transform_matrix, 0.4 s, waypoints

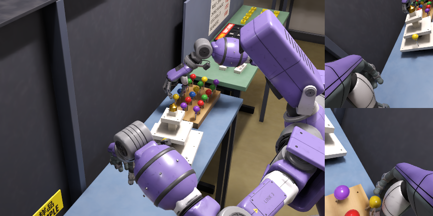R 620 -256 93, 0 0 -100, 82 57 0, 28, tips 15 25 124, 24 69 125, 6 69 125, -10 40 66. L 489 360 216, 0 0 -100, -77 64 0, 42, tips 15 -18 124, 24 -75 126, 6 -75 126, -10 -41 66. Camera 50 1063 980, 36 -75 -55, -90 -44 2
right matrix: -0.573 0.820 -0.002 0.620 0.820 0.573 -0.004 -0.256 -0.002 -0.004 -1.000 0.093; gripper: 0.028; thumb: 0.015 0.025 0.124; index: 0.024 0.069 0.125; middle: 0.006 0.069 0.125; ring: -0.010 0.040 0.066
left matrix: -0.642 -0.766 -0.001 0.489 -0.766 0.642 0.000 0.360 0.001 0.001 -1.000 0.216; gripper: 0.042; thumb: 0.015 -0.018 0.124; index: 0.024 -0.075 0.126; middle: 0.006 -0.075 0.126; ring: -0.010 -0.041 0.066

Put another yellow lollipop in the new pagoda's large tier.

right matrix: -0.572 0.820 0.002 0.620 0.820 0.572 -0.003 -0.257 -0.004 0.000 -1.000 0.087; gripper: 0.015; thumb: 0.015 0.033 0.124; index: 0.024 0.061 0.125; middle: 0.006 0.062 0.125
left matrix: -0.643 -0.766 -0.001 0.489 -0.766 0.643 0.000 0.360 0.001 0.001 -1.000 0.216; index: 0.024 -0.076 0.126; ring: -0.010 -0.041 0.065
